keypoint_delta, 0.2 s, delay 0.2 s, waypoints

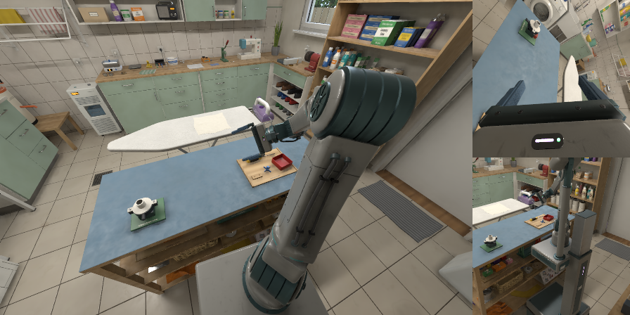R 16 421 505, -89 46 7, -37 -78 50, 110. Base. Head -18 44. Camera 707, 0 70 72, 100 0 0

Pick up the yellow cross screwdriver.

R494506513544533539497532480 B500500500
